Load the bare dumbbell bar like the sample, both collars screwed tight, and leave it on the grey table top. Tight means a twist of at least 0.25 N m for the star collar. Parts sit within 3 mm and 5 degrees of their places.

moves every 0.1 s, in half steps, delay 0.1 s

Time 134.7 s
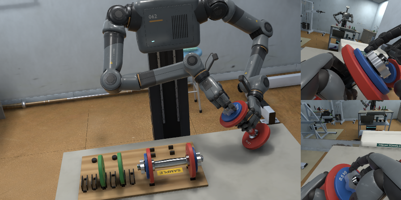C528 R562686581561579505500506400053t517501624i528597624m506543575r487540566e444666615 L571706576426560469471512595004t515464621i524443624m506444622r486437620e621651695

Ri500496501
Ri500496501
Ri499495501
Ri499495501
R499496502t500504500i500498501
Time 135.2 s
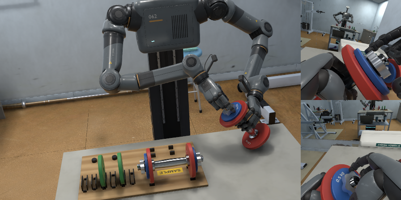C528 R561687580561579504500506400052t517501624i528595625m506543575r487540566e443666615 L571706577426560469471512595004t515464621i524444623m506444622r486438620e621651696

R493490503i500499500
R484482501t500504500
R473472500t500501500i500497500
R457468499t500509500i499489501m500500498r500500499
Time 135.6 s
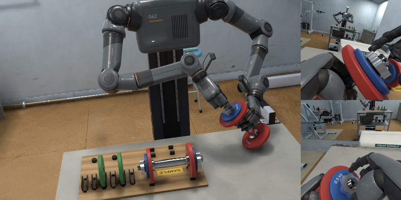C528 R559684580561579504500506400048t517505624i528594625m506543575r487540566e442666615 L571706577426560469471512595004t515464621i524444623m506444622r486438620e621651696

R439470496t500511500i499488501m500500497r500500497e443484504 L502496501501500496500
R427478495497500500500t500499500i500499500m500500501r500500501e430482509 L496496502500500493500
R420488495496500502500t500498500i500501500e423482519 L492496501500500490500
R419502494491502506500t500495499i500502499e426486529 L486498502500500486500
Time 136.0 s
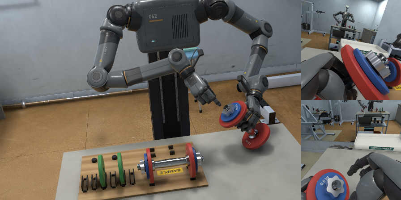C528 R545679579561579503500504400038t517510624i527586626m506543574r487540566e431663616 L571706576428563470471512595003t515464621i524444623m506444622r486438620e621651695

R419518490484506508500t500497500e433488533 L480500501500500483500
R425534489478506511500t500498500e441490539 L477500501499500480500
R428542488474508513500e446492542 L477508501499500480500
R430546488474508513500 L480506501501500481500
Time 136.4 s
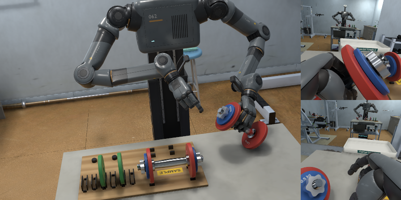C528 R528684576555583491496491400042t517506624i527586625m506543575r487540567e416660623 L566708576437572470473515595003t515464621i524444623m506445622r486438620e618655696

R436548490474508513500 L484504501501500481500
R450550492476506513500 L488502499501500481500
R472554495483504510500e489506526 L492502501501500481500
R494556498489504505500e505514513 L492500501499500480500
